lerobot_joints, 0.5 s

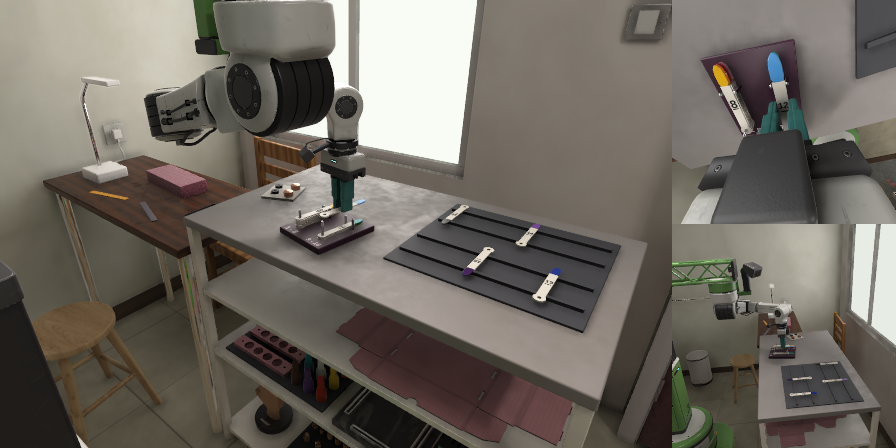R joints -86 77 95 124 -76 -93 -28, 635 130 934, 1 0 -100, -19 -98 0, 15. Torso joints 439. Base. Camera -81 -412 1321, 71 56 -44, 61 -79 -1
{"j1.pos": -85.7, "j2.pos": 76.6, "j3.pos": 95.4, "j4.pos": 124.0, "j5.pos": -75.6, "j6.pos": -92.8, "j7.pos": -27.6, "grip.pos": 16, "t1.pos": 439.3, "forward.pos": 0.0, "left.pos": 0.0, "turn_left.pos": 0.0}

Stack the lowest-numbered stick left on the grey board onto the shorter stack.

{"j1.pos": -86.7, "j2.pos": 76.2, "j3.pos": 96.6, "j4.pos": 123.9, "j5.pos": -74.4, "j6.pos": -92.4, "j7.pos": -26.8, "grip.pos": 11, "t1.pos": 439.3, "forward.pos": -0.1, "left.pos": 0.0, "turn_left.pos": 0.0}
